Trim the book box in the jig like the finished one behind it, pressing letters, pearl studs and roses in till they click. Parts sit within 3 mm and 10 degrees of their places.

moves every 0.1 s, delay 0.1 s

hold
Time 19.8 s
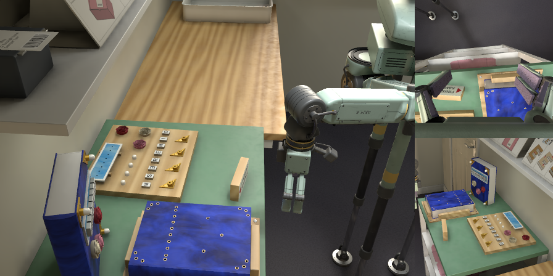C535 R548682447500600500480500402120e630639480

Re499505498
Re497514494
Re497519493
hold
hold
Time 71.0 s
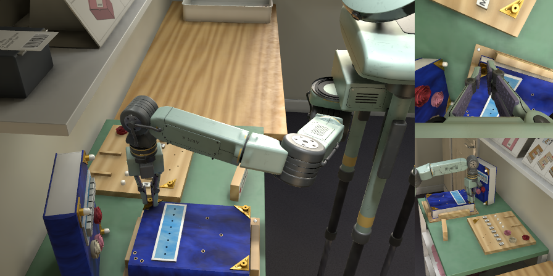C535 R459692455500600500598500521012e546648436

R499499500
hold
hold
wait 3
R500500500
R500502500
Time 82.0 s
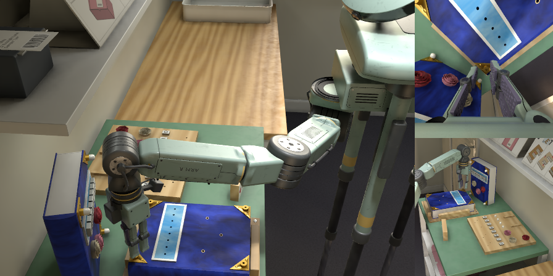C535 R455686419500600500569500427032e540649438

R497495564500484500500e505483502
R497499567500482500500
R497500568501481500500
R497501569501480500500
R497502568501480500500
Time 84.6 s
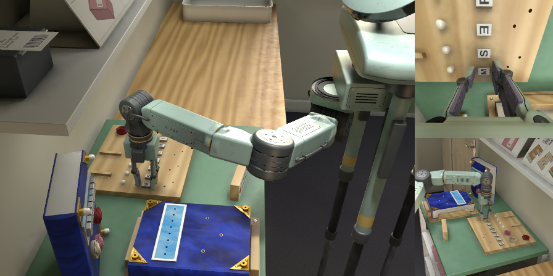C535 R452706487500600500599500486034e531650444

R500501500
R500500500500500500466
hold
R500500500
hold
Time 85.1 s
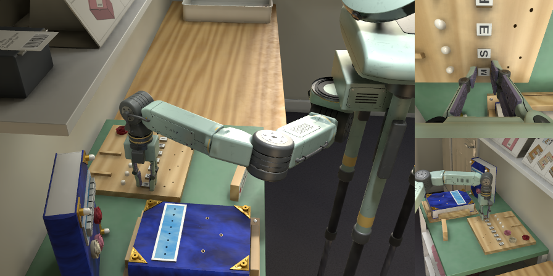C535 R452706487500600500599500486024e531650444

hold
hold
hold
hold
hold
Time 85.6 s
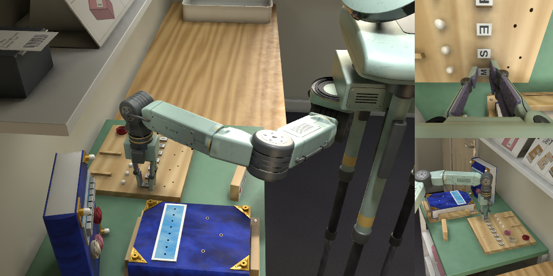C535 R452706487500600500599500486023e531650444

hold
R500490500
R500477499
R501460496
R503451491
R507453477500499500500
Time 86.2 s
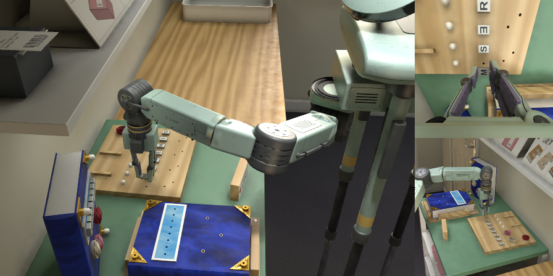C535 R453689484500600500599500486023e533644445

R510461462
R513475450
R515488445500499500500
R516496443
R516499441499498499500
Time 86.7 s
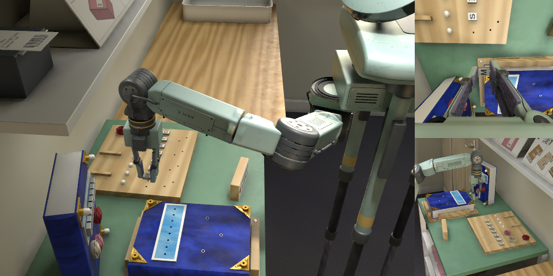C535 R459680460499600500599501487023e545640439

R516500442
R516501442500499500500
R517501441500499500500
R516502442
R514506449
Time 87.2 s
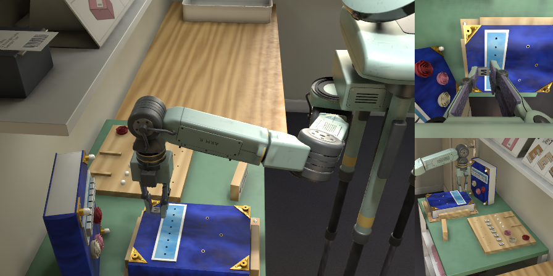C535 R468680429500600501599500489023e555643433

R512511455499499500500
R508513470
R505513482
R502510493
R500507498
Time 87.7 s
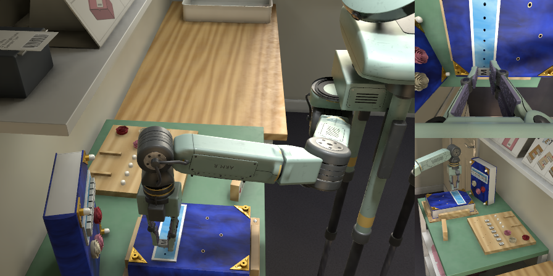C535 R472687414500600500600500490023e558647431

R500504500
R500502500
hold
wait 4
R500501500
R500503501
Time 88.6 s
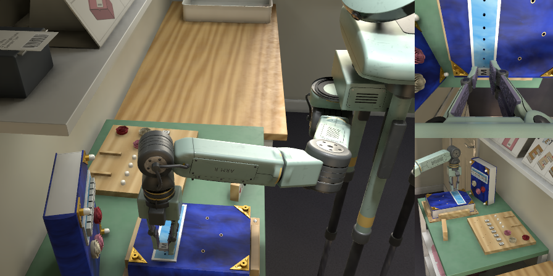C535 R472688414500600500600500490023e558647430

R500505501
R500506500
R500505500
R500505500
R500505500
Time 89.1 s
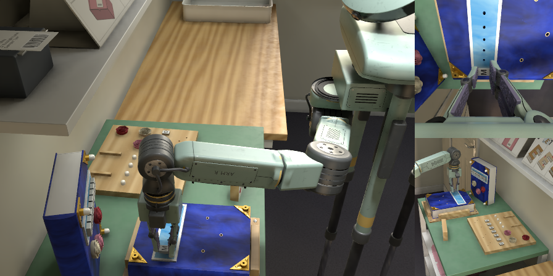C535 R472690414500600500600500490023e559649430

R500506500
R500505500
hold
R500500500
hold
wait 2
